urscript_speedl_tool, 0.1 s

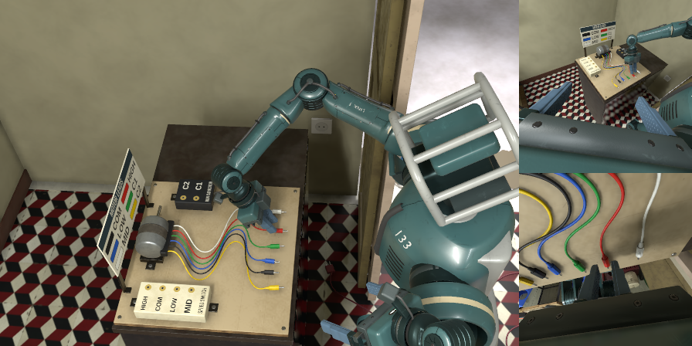R -41 1363 1006, 49 87 -4, 11 -2 99, 21. L 108 1026 569, -61 52 59, 73 11 67, 110. Base. Camera 1398, -4 75 66, 100 5 0

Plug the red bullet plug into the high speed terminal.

speedl(in_tool([0.009, 0.002, 0.066, 0.00, 0.00, 0.00]), a=5) # right
rq_move(205) # right
speedl(in_tool([0.000, 0.000, 0.000, 0.00, 0.00, 0.00]), a=5) # left
rq_move(0) # left
set_base([0.000, 0.000, 0.00])
